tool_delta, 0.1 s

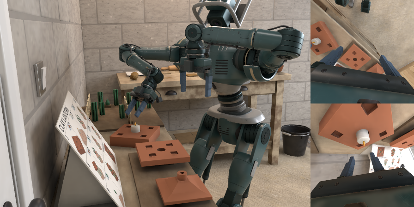R -106 358 1268, -49 68 -55, 75 0 -66, 46. L 140 233 1101, 0 100 0, 65 0 -76, 110. Base. Camera 479, -1 24 97, 100 3 0

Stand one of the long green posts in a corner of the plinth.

R487457481498515498500 L500500500 B500500500
